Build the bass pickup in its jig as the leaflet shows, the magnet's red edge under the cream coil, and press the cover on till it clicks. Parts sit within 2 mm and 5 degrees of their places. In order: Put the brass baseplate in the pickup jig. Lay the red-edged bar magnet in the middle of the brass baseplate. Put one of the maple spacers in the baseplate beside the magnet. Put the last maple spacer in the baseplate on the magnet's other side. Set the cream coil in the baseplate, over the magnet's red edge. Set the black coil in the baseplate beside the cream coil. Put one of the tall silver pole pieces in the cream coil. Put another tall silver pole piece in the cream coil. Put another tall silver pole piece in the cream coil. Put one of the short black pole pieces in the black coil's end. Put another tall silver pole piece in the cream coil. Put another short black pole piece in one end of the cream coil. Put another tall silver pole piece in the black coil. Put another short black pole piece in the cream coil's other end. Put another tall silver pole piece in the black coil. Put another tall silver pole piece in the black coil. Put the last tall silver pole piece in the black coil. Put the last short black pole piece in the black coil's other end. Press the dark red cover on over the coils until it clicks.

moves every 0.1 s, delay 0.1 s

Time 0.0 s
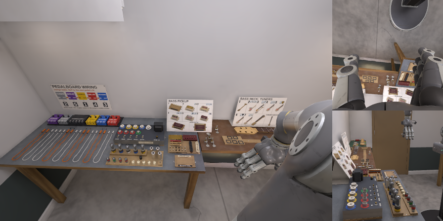C536 R610644334500600500400500494152t500408676i530590678m500590678r470590678e552529269

hold
B501500496
B504500484
B507500469
R501500500 B510500455
B512499444
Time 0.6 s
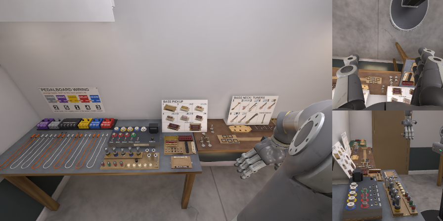C536 R610644334500600500400500494152t500408676i530590678m500590678r470590678e552529269

B514499436
R501500500 B515499432
B516499431
B515499434
B514499440
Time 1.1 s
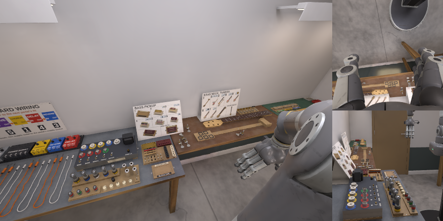C536 R611644334500600500400500494152t500408676i530590678m500590678r470590678e552529269

B511499449
B509500461
R499500500 B506500475
hold
hold
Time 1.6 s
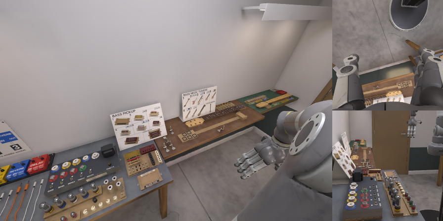C536 R611644334500600500400500494152t500408676i530590678m500590678r470590678e552529269

hold
hold
R500500501
hold
hold
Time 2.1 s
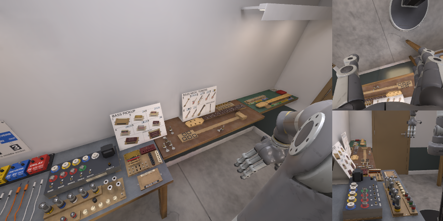C536 R610644335500600500400500494152t500408676i530590678m500590678r470590678e552529269

hold
Ri500506497r500506497
Ri500517492r500517492
Ri500522488r500522488
Ri500522487r500522487
Ri500517488r500517488
Ri500513490r500513490
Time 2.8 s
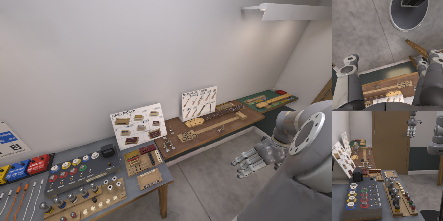C536 R610644335500600500400500494152t500407676i530612667m500590678r470612667e552529269

hold
hold
R494500502
R486500504
R474499508
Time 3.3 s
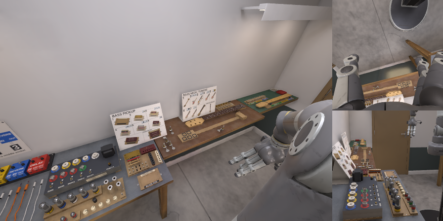C536 R608644335500600500400500494152t500407676i530624658m500590678r470624658e550529269

R463499512500501500500
R454499515500505500500
R449499516500509500500
R448499516500514501500
R450500516500519501500
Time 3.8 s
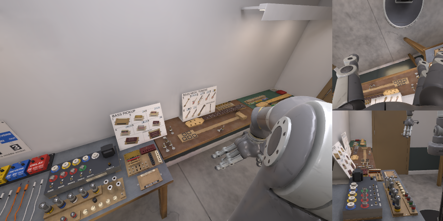C536 R585643342501600500400501505152t500407676i530624658m500590678r470624658e539528267

R452500516500522501500
R453499515500523501500
R454499515500525501500
R455499515500526501500
R457499514501526501500
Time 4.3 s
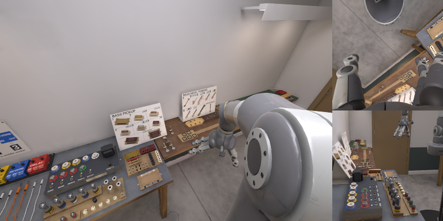C536 R559643351501600499412501548152t500407676i530624658m500590678r470624658e536528267

R458499514501527500500
R458499514500527500500
R459500514500527501500
R460500514501527501500
R460499513501527501500e517502515
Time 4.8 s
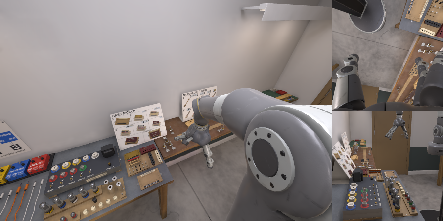C536 R535643358501600499449501586152t500407676i530624658m500590678r470624658e541529272

R460499513501527501500
R461500513501527501500
R459500513500527501500
R458500514500527500500
R457500514501527500500
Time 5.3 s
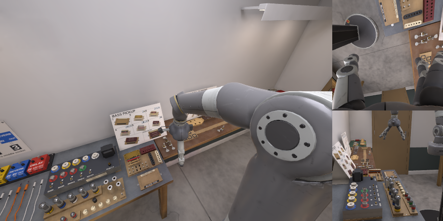C536 R512642365501600499499501600152t500407676i530624658m500590678r470624658e549532286

R456499514501527501500
R456499514501527501500
R455499515501526500500
R454499515501524500500e488514532
R453500515501523501500
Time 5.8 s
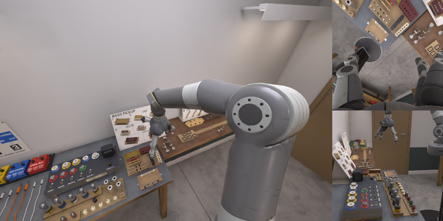C536 R490642373501600499545500589152t500407676i530624658m500590678r470624658e545537300

R452500516501522501500
R450499516500520500500
R450499516500514500500
R452500515501507501500
R458499513501503501500
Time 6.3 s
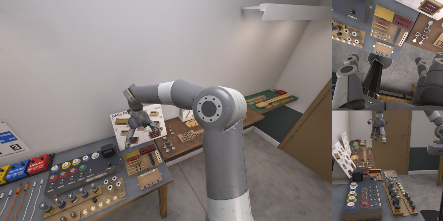C536 R460642382501600499577500564152t500407676i530624658m500590678r470624658e529549319

R466499511
R476500508
R485500505e492508507
R493499502e498504504
Re501501501
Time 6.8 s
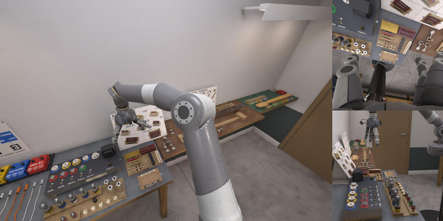C536 R445642386500600499578500563152t500407676i530624658m500590678r470624658e520556325

R500500500
hold
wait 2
R500500500
R500504500e500504499
R500511500e500511499
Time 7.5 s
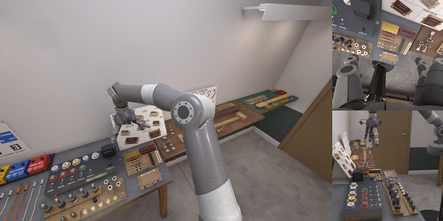C536 R445642387500600500577500563152t500407676i530624658m500590678r470624658e520556325

R500518500e500518500
R500523500e500521501
R500525500e501521501
R500521500e501519500
R500519500e500518499
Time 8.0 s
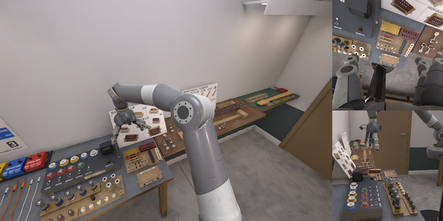C536 R445643387500600500577500563152t500407676i530624658m500590678r470624658e520557326

R500519500e500519499
R500519500e501520500
R501518500e501519500
R501519500e500519499
R500520500e500520500
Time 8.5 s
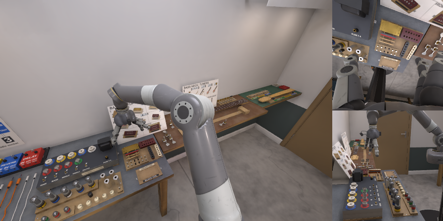C536 R445643387500600500578500563152t500407676i530624658m500590678r470624658e520557326

R499519500e500520500
R500518500e500519499
R501514500e501518498
R500507500e501512499
R500501500
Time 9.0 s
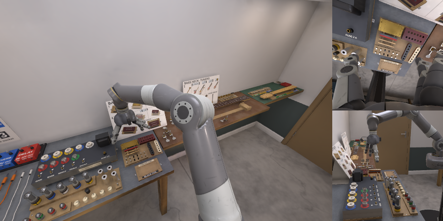C536 R445642387500600500578500563152t500407676i530624658m500590678r470624658e520556325

hold
hold
hold
R500501501t500501500m500499500
R497501505t500509500m500491500
R494502511t500512500m500488500
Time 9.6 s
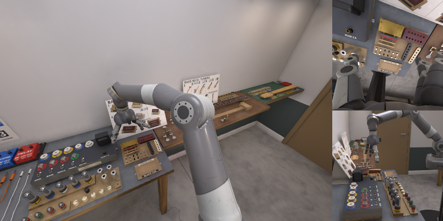C536 R445642387500600500577500563152t500408676i530624658m500590678r470624658e520556326

R488505521t500511499m500489499
R483508530t500509499m500490499
R482521532501500500500t500507500m500490500
R483535528t500507500m500495500
R490544517502500500500t500507500m500496500
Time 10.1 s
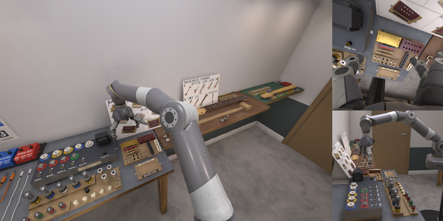C536 R437649401500600499578500563124t500424676i530624658m500571678r470624658e507572335

R497546506t500499501m500493501e499517511
R500540499501500500500t500509502i500498502m500475501r500498502e504512509
R501531499501500500500t500502499i500501499m500499500r500501499e503509506
R500522500t500503499i500501499m500506499
R501513500
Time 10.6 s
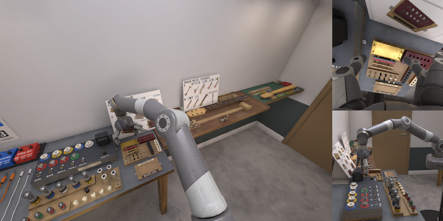C536 R435669403501600501577499563101t500431677i530623659m500555679r470623659e507579339

R501505500i500502498m500506499
hold
R500500500
hold
hold
R500505500
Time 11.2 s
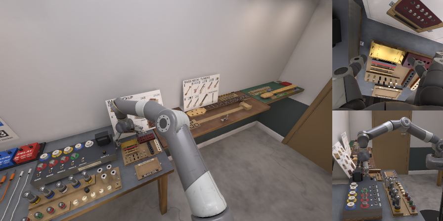C536 R435672403501600501578499563114t500430676i530623659m500567678r470623658e507580340

R500510500
R500510500
R499507499
R497503497
R496501496
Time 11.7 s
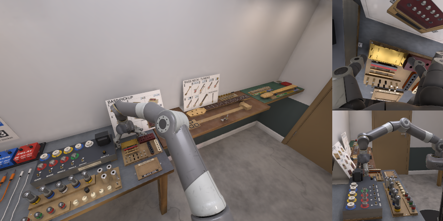C536 R435676403501600501578499563114t500430676i530623659m500567678r470623658e506581340

R495500496
R495500496
R497502497
R499504499
R500505500
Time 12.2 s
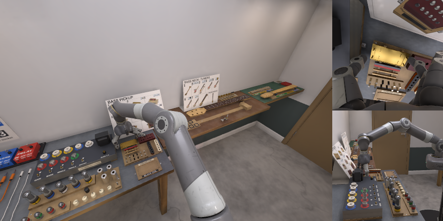C536 R433677402501600501578498563115t500430676i530623659m500569678r470623658e505581340

R500505500m500498501
R501503500
hold
hold
hold
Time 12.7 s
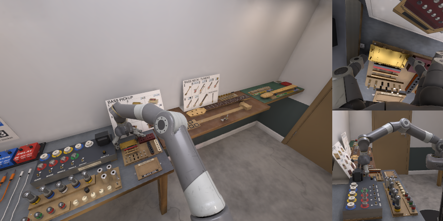C536 R433678402501600501578499563114t500431676i530623659m500568678r470623658e505582340

hold
Rt500504500i500502498m500501500
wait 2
Rt500503500
Rm500501500
Rt500497500
Rt500500501i500502498m500495500r500500499
Rt500501500m500498500r500501499
Rt500504500i500503497m500496500r500502498
Rt500503499m500502499
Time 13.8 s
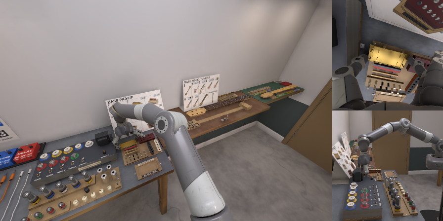C536 R433678402501600501578499563107t500436676i530621660m500566678r470621660e505582340

Rm500502500
hold
Rt500502500
Rt500499500i500503497m500497500
Rt500502501i500501499m500491501r500501499
Rt500506501i500497502m500486501r500497502
Rt500508500i500494505m500486500r500493505
Rt500508500i500493505m500487500r500493506
Rt500509500i500495504r500495503
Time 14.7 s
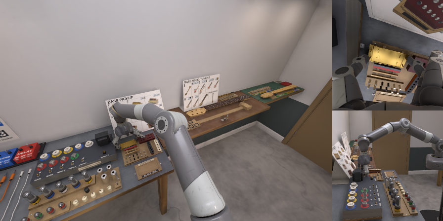C536 R433678402501600501578499563103t500437676i530614666m500563679r470613667e505582340

Ri500496503r500498501
R500497500i500494504r500497502
R500491500i500497502m500487500r500493504
R505486494
R514484484i500499501r500496502
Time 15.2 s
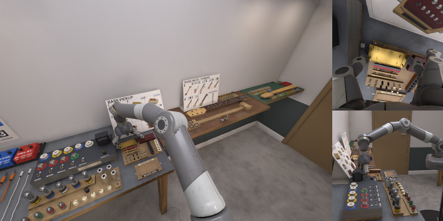C536 R433677402501600501577499563102t500437676i530607671m500563679r470607670e505581340

R525486474499500500500r500496502e528469491
R534491467498500500500r500496502e535467489
R537496462497500499500i500501499r500496502e534467486
R538497460496500499500i500501499r500496502e532470483
R538497460496500499500e530472481
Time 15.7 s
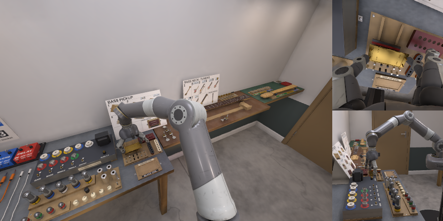C536 R447672387501600499577499563102t500437676i530606671m500563678r470600674e520565334

R539497460496500499500i500497502r500497501
R537497461496501500500
R534498464496501500500
R528503471497500499500i500499500r500499500
R520509478
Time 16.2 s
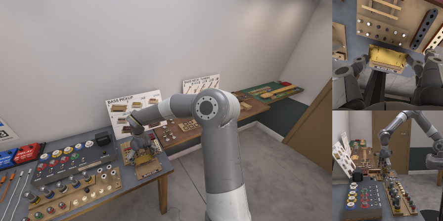C536 R469671364502600494578503563102t500438676i530604673m500563678r470596676e537548319

R512512487
R505512495i500497502
R501508499i500495502e502506508
R500503500499500500500e502504506
Re500501502
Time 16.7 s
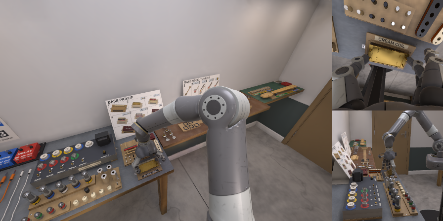C536 R474676359502600492578503563103t500437676i530600674m500563678r470595676e539549320

Ri500496502
hold
hold
hold
hold
R498502499
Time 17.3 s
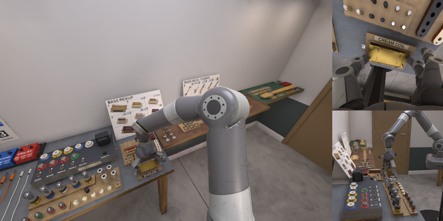C536 R474676359502600492578503563103t500437676i530595676m500563678r470595676e539549320

R497504499499501499500
R498504499
R500502500
R502500500
R503500501500500499500
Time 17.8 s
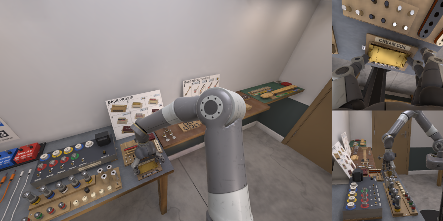C536 R473678358503600491578503562103t500437676i530595676m500563678r470595676e537550322

R501501501501500497500
R499502501502500497500
R499501501502500498500
R499500502
hold
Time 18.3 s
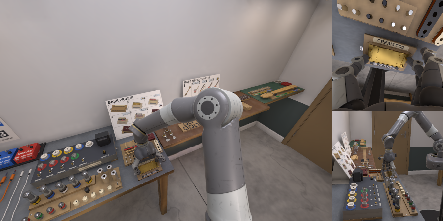C536 R474679359507600493578499562102t500437676i530595676m500563678r470595676e535550322

hold
R500499501
hold
Rt500507500m500491500
R500500500501500500500t500502500m500497500
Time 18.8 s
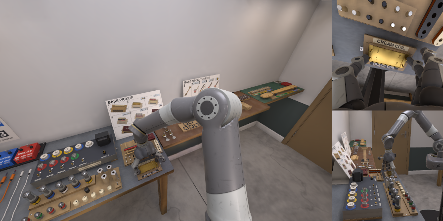C536 R473679359507600493578499562102t500437676i530595676m500563678r470595676e535550322

R500500500502500501500t500499500m500501500
Rt500498500m500502500
R500498500t500498500m500502500
R500495500
R500492499
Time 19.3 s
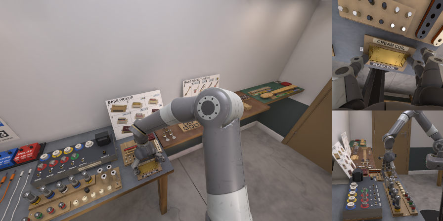C536 R473678359506600494578499562107t500435676i530595676m500565678r470595676e535549320

R501490499t500496500i500513493m500506500r500513493
R501491500t500495500i500517491r500520489
R500492500t500494500i500517490r500520488
R500494500t500495500i500514490r500517488
R500496500i500510492r500511491
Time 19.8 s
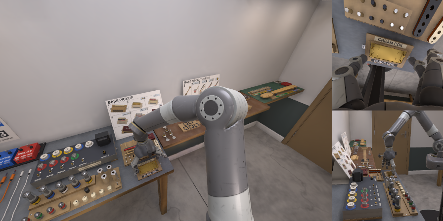C536 R473674359506600495578499562117t500430676i530611668m500570678r470612667e536547318

Ri500510492r500508494
Ri500507494
Rt500499500
R500499500t500504500m500496500
R500494500t500512500m500489500
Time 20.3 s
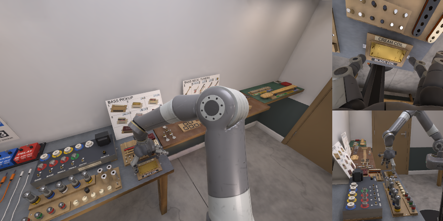C536 R473673359506600495578499562120t500427676i530623659m500571678r470625657e536547318

R499488501500498500500m500489500
R493486507500491499500m500489500
R487488513500482499500t500505500m500488500
R484494515499470499500t500504500m500488500e496513516
R485498515498461499500t500506499m500488496e496517520
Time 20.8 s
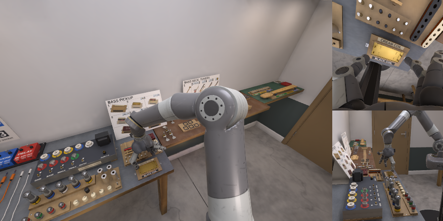C536 R470667363508600496564498577092t500438676i530621660m500554678r470624657e535549320

R485499514497456499500t500508499m500488490e494516518
R486500513498455499500t500509500m500487484e494514515
R487500512498454500500t500509499m500488486e496512514
R489500512497454500500t500512492m500490492e497512512
R489500511497454500500t500512488m500490497e497512511
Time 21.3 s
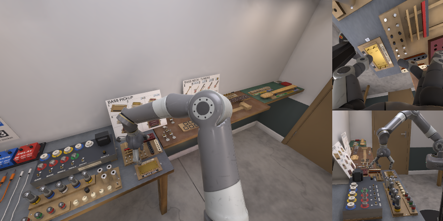C536 R462666371511599500482502598060t500449675i530621660m500533662r470624657e532557328

R489500510497454501500t500513484m500488499e499511511
R489500510496454501500t500511488m500488499e499511511
R490500511496453501500t500508493m500495500e499512511
R490500511496454501500t500506498m500495500e500512510
R491500510496456501500t500505500e500512510
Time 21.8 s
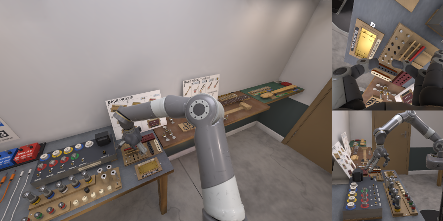C536 R456666376509600501416507554029t500467658i530621660m500519660r470624657e532562333

R491500509495457502500t500505501e500514510
R490500510495458502500t500508501m500499500e501517513
R491500510495459502500e500517512
R491500509495459502500t500505500e496515510
R491500509495460503500t500505500
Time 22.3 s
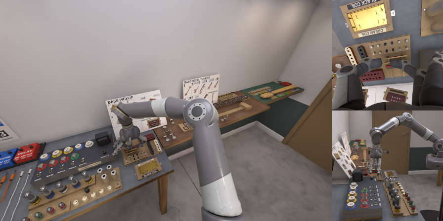C536 R451666382506600498404505473018t500476658i530621660m500517660r470624657e531570340

R490500510495461503500t500500499m500499500
R491501511495461503500t500501499i500502498m500496499r500499501
R490501510495461503500t500501499i500503497m500499499r500500499
R490501510494461503500t500501500m500501500e484517507
R490502511494462503500t500503501i500505496r500502498e482519507
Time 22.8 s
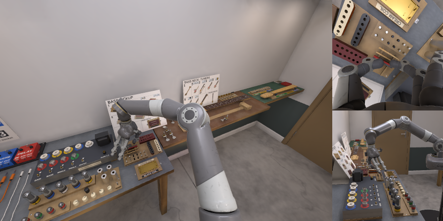C536 R445666387504599491457493410013t500479657i530621661m500515659r470622659e524580345

R490504511494464503500t500502500r500503497e479519505
R490505510495467503500r500503497e478517503
R492505507496475502500i500501499r500505496e483514501
R495506505498482502500
R497506503498486501500r500505496e495515504
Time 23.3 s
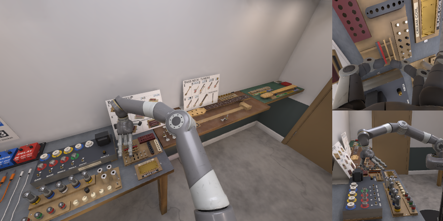C536 R440669392507598483515482403013t500481658i530625657m500516660r470621660e514589347

R498503502499491501500e501519508
hold
R501500501
R500499500500500500500
hold
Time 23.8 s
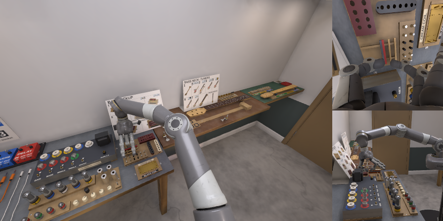C536 R439670393508598483527481405013t500481658i530625657m500516660r470625657e514594349

hold
R500500499
R500500497 B502500500
R501500495 B505500500
R501500494 B507500500
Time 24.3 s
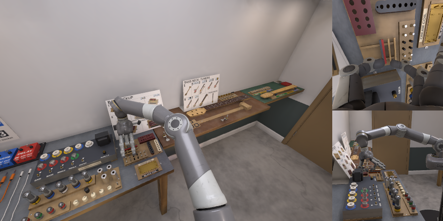C536 R439670392508598483527481405013t500481658i530625657m500516660r470625657e515593349

R501500492 B509500499
R501500490 B510500499
R501500488 B512500499
R501500486e509497501 B514500499
R501499486e509498501 B515500500
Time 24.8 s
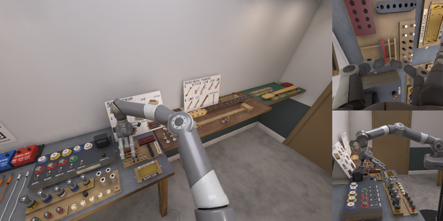C536 R439670387508598483527482405013t500481658i530625657m500516660r470625657e519591350

R501500486e508498501 B515500500
R500500485 B515500499
R501500486 B514500499
R501499487 B514500500
R501499487 B513500500
